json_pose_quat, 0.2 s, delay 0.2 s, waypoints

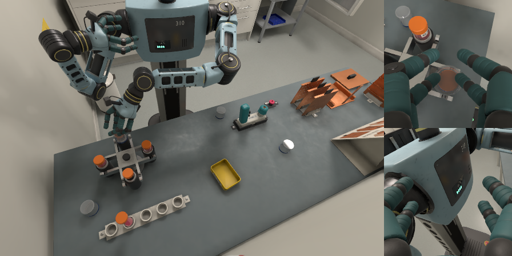R 184 -170 1187, -51 85 -16, 84 45 -29, 85, tips 19 -51 131, 19 51 131, -19 51 131, -19 -51 131. L 437 -273 973, 31 -64 -70, -90 -44 0, 20, tips 19 19 131, 19 -18 131, -19 -18 131, -19 18 131. Base. Camera 861 -94 1541, -55 15 -82, 22 98 4
{"right": {"position": [0.184, -0.170, 1.187], "rotation": [0.606, -0.468, -0.598, -0.234], "gripper": 0.085, "thumb": [0.019, -0.051, 0.131], "index": [0.019, 0.051, 0.131], "middle": [-0.019, 0.051, 0.131], "ring": [-0.019, -0.051, 0.131]}, "left": {"position": [0.437, -0.273, 0.973], "rotation": [0.204, 0.783, -0.488, 0.327], "gripper": 0.020, "thumb": [0.019, 0.019, 0.131], "index": [0.019, -0.018, 0.131], "middle": [-0.019, -0.018, 0.131], "ring": [-0.019, 0.018, 0.131]}, "base": [0.000, 0.000, 0.000]}

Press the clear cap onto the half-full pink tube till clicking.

{"right": {"position": [0.186, -0.171, 1.187], "rotation": [0.607, -0.468, -0.598, -0.234], "index": [0.019, 0.050, 0.131], "middle": [-0.019, 0.050, 0.131], "ring": [-0.019, -0.050, 0.131]}, "left": {"position": [0.437, -0.272, 0.980], "rotation": [0.201, 0.784, -0.488, 0.327], "thumb": [0.019, 0.018, 0.131], "middle": [-0.019, -0.018, 0.132], "ring": [-0.019, 0.019, 0.131]}}
